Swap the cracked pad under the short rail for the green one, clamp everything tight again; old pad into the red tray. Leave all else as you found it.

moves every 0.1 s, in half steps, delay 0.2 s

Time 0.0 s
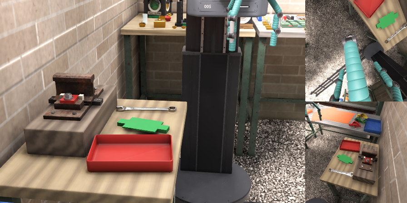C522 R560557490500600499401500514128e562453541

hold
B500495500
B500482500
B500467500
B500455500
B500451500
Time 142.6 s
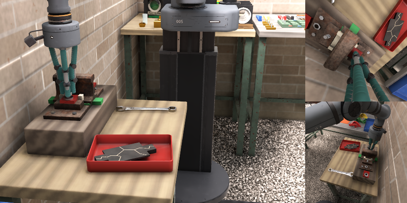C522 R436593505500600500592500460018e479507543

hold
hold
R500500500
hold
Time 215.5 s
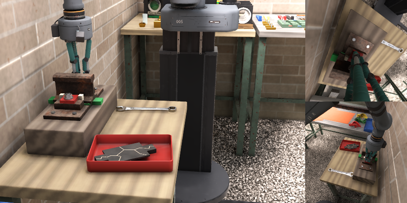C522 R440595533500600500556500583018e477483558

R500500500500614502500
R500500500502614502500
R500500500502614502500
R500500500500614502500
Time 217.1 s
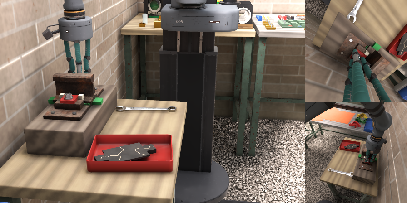C522 R440595533500600500595500468031e480486558

R502450500500498500500
R510430503500496500500
R525432509500490500518
R560478522500478498500
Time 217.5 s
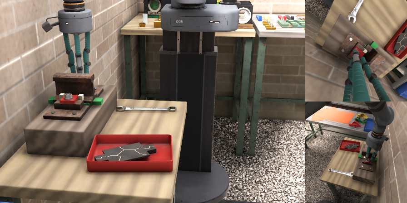C522 R440587533499600500595501469031e482482559

R592530533502466498500
R608554537502460498500
R610558539500458498500
R609558541500458498500
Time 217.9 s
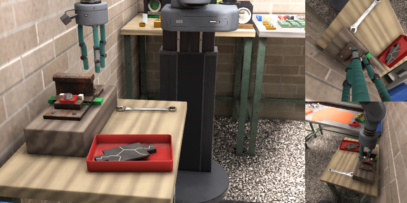C522 R455585539500600500599500488049e492474562

R607558541500458500500
R606556539500460500500
R602554536500462498500
R590550532500466498500
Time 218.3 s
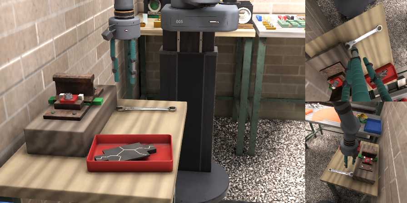C522 R482600549499600500597501523049e504474564

R573544526502472498500
R548536517502482498500
R525528509500490500500
R510516503
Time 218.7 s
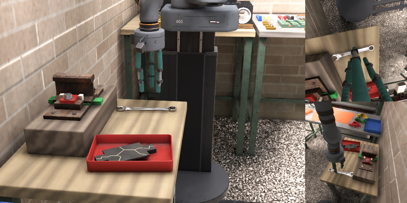C522 R498610555500600500590500543049e507479562

hold
hold
R500500500
hold
hold
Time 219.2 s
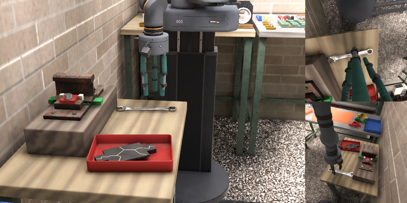C522 R499612555500600500589500545049e507480561

hold
R497520490
R495538477500502500500
R495544475
R497538479500502500500
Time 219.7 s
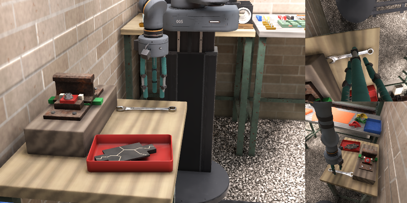C522 R498616553500600500590500544049e506484559

R497528490
R499522496
R500522500
R500520500
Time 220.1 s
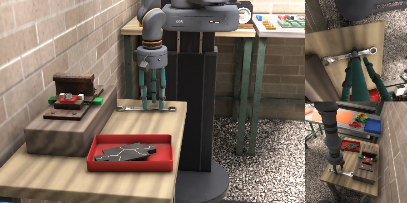C522 R498623550500600500590500543049e504490556

R500512500
hold
hold
hold
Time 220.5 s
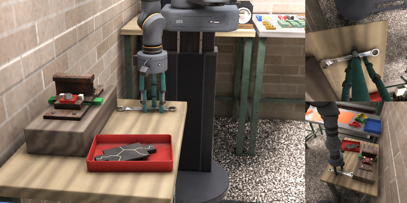C522 R498626550500600500590500543049e503494554

R500500500500500500460
R500500500500500500460
R500500500500500500460
R500500500500500500460
R500500500500500500463
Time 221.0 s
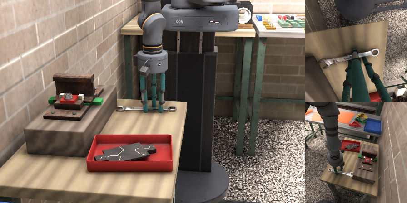C522 R498626550500600500590500543040e503494554

hold
hold
hold
hold
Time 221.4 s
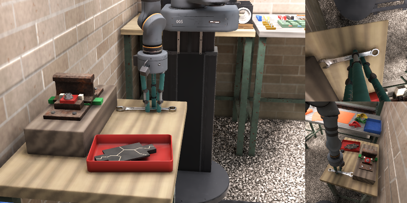C522 R498626550500600500590500543029e503494554

hold
R506490501
R512478500
R510466497
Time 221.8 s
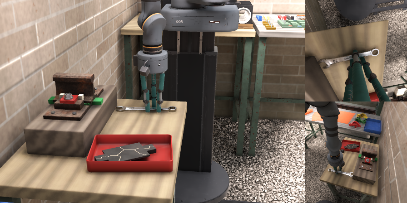C522 R498626550500600500590500543028e503494554

R506456499
R502440498
R500424500
R498412502
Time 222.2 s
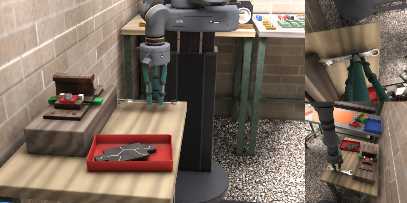C522 R500618550500600500590500543028e507487556

R495412507500494500500
R486428516502484498500
R477450523502474498500
R477474523500476500500
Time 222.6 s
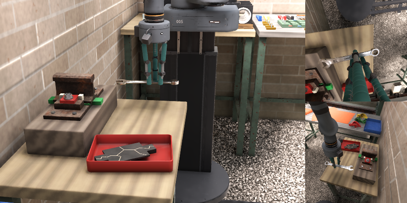C522 R499599551500600499589500547028e515472563

R481492520500482500500
R481498522500480500500
R476498525500474500500
R461498535500462500500
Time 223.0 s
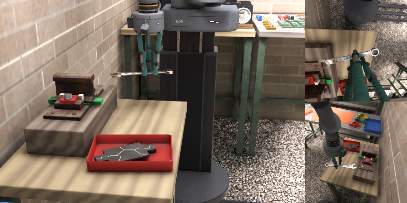C522 R494594556501600500578500563028e514466570

R445498545500450500500
R431498549500444500500
R423498548500442502500
R417496545500440502500
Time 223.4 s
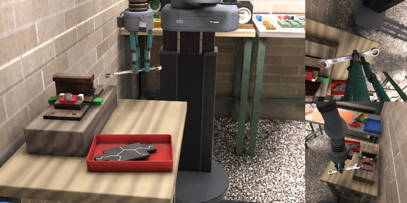C522 R485594564501600500556500583028e508466573

R416496539502442502500
R416498525502446502500
R426502510500456500500
R453502490500474500500
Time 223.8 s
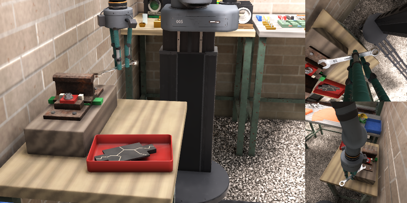C522 R467593573500600501515499599028e495467579

R477502475500490502500
R495502479
R499500490
R500498498498500502500
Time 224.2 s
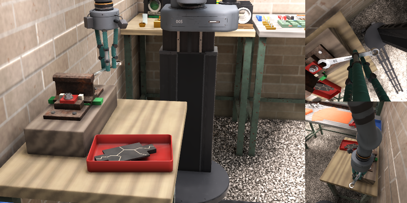C522 R458594570501600501498499600028e487470577

Re533522507
hold
hold
Re530524504
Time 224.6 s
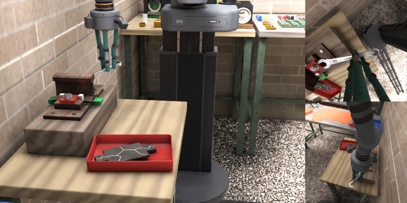C522 R458594570500600500498500600028e488470577

Re530524504
Re530524504
Re530524504
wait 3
R501498496498502500500
R499498490
R500498488498504500500
R499498490
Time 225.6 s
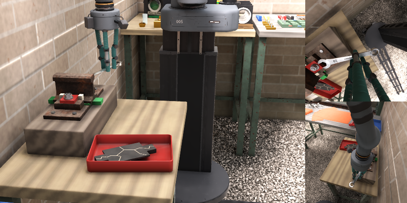C522 R458594570500600500498500600028e488470577

R495498493500498500500
R491498495500494500500
R489500494500494500500
R491500495500496500500
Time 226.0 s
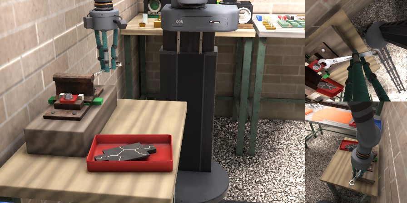C522 R457594568500600500499500600028e488470576

R493500495
R495498493498498502500
R497498492
R499498492
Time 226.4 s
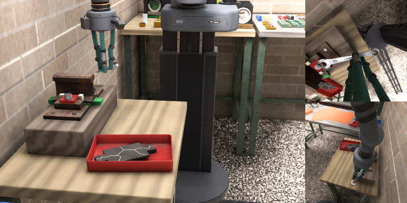C522 R455594566501600500496500600028e486471576

R501500494
R505500495
R509498495500502500500
R511498493500504500500
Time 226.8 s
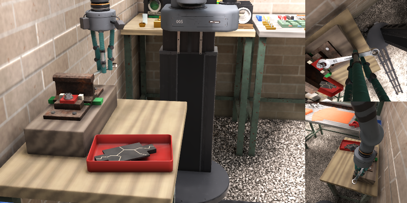C522 R455594565500600499496501600028e487471575

R509500491500504500500
R510500489500504500500
R508498489500506498500
R506498489498504498500
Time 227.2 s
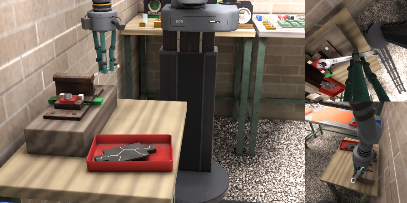C522 R457594563500600500501500600028e488471574

R501500490498502500500
R499500490500502500500
R500498488500502500500
R498498488
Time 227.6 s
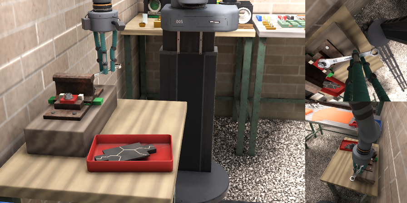C522 R457594561500600500505500600028e488471573

R494498487498500502500
R497500490
hold
R499498496500500500500
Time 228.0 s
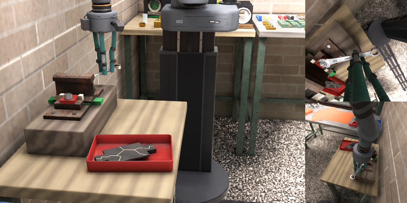C522 R457594559500600500506500600028e489472571

hold
hold
R503500494500506502500
R510500487500514502500
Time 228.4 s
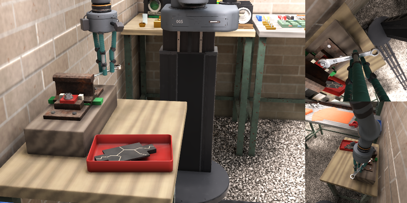C522 R457594558501600500507500600028e488472571

R517498480500524500500
R522498475498532500500
R524498469498536500500
R525498465498538500500
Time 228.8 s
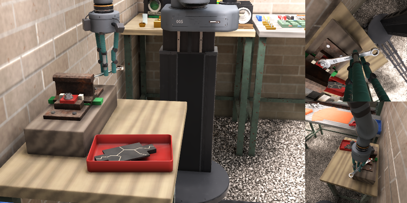C522 R460594556500600500519500598028e492472569

R521498463498540500500
R519498462498540500500
R518498460498538500500
R514498457498540500500
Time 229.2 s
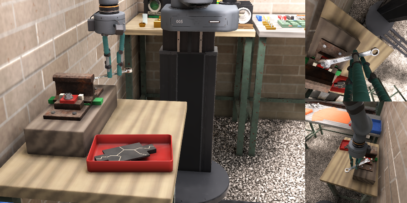C522 R464594551500600500541500591028e495472566

R512498455498540500500
R508496455498540500500
R506496452498542500500
R503498452498540502500
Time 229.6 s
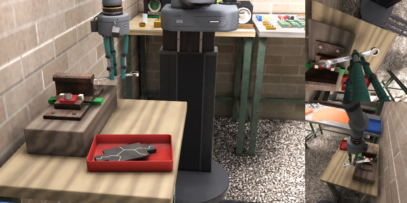C522 R468594544500600501563499578028e498473562

R499498451498540502500
R497498447496542501500
R493498447496542501500
R489498446495542503500
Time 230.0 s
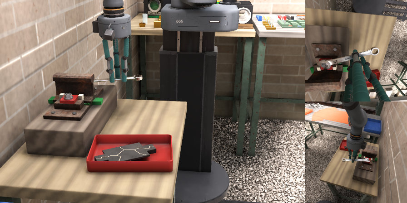C522 R470594537501600502581498559029e499475558

R485498446495542503500
R482498443494542503500
R478496442494542503500
R473496444493542505500
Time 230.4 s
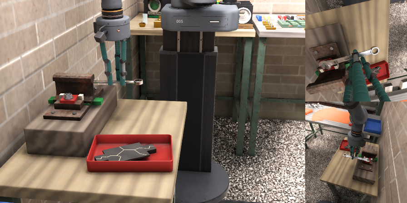C522 R469594529502600503595498532030e499479553

R469496443493540505500
R467496445493540505500
R466496451493534505500
R467496457491526507500
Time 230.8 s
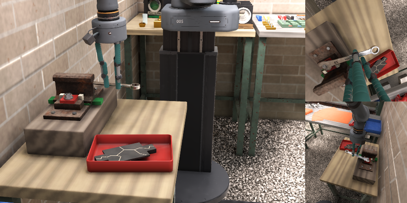C522 R467594522503600503600497506031e497483549

R471496464491518507500
hold
hold
hold
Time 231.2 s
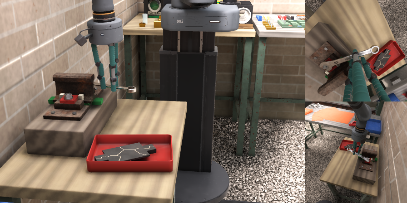C522 R466594519503600503600497493031e496484548

R482496481493496507500
R489496490491486507500
R494496499493480505500
R497498506495482503500
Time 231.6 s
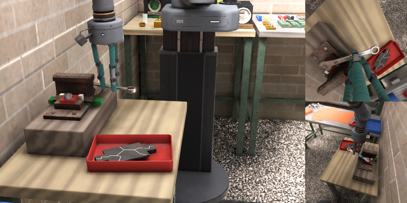C522 R466594519503600502600497497030e496484548

R497498506497492504500
hold
R500498500500498502500
R504498501
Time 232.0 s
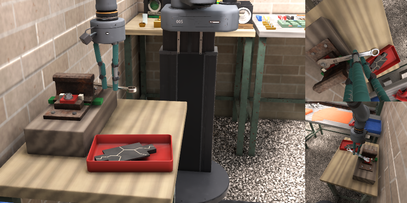C522 R467594519501600499600499507028e498481550

R514498498
R523498497
R525498495
R525498495
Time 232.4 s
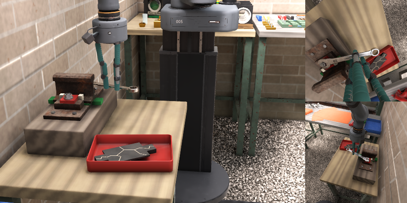C522 R469594519500600499600500508028e500481550

R535498495
R549498495
R568496489502498500500
R580496479502496500500
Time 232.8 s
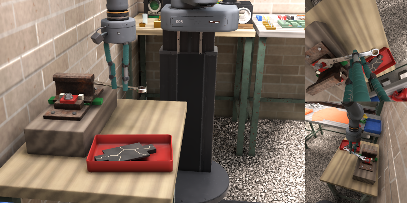C522 R476593518500600499600500508028e504479550

R567496451502490500500
R543498425500482500500
R513500421500478500500
R491500432498478498500
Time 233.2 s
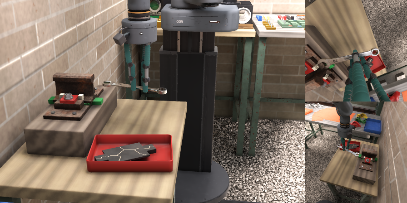C522 R491592510500600500599500514028e515478547

R481498461498482498500
R475498489498484500500
R471498504498486502500
R468500514498486502500
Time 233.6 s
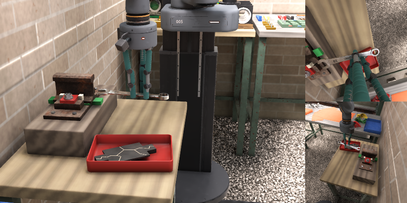C522 R489593498501600500595499530028e512484539

R460502527500478500500
R454502538500474500500
R459500537500476500500
R472500530500482500500
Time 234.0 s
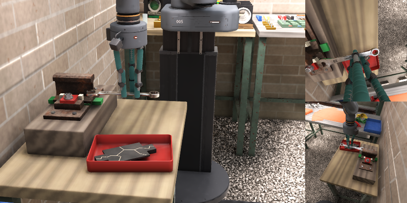C522 R481593503500600500590500543028e509483541

R485500518502490500500
hold
hold
hold
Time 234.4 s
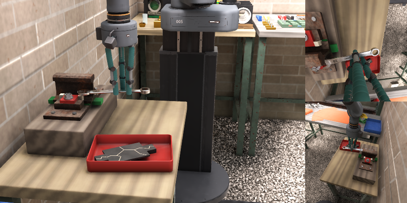C522 R476593508501600500585499553028e504482544

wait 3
R498498500
R492500499498498502500
R490500501498496502500
R492498503500494500500
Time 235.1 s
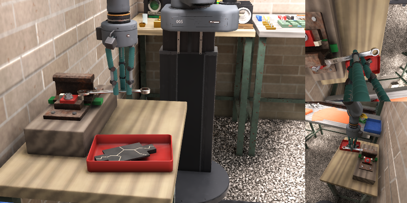C522 R476593508501600500585499553028e504482544

R491498505500494500500
R491500507500494502500
R491500505500494502500
R492498501
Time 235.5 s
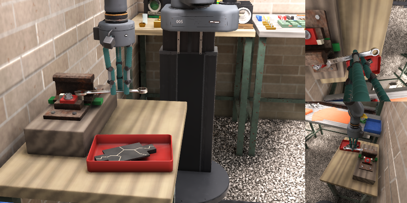C522 R474593508500600499583500556028e502482544

R492498499
R492498499
R492498497
R497500495
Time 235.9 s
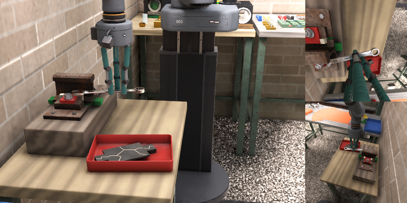C522 R472593509500600499581501558028e501482544

R499500492500502500500
R499500490
R498498488500504500500
R496498487500504500500
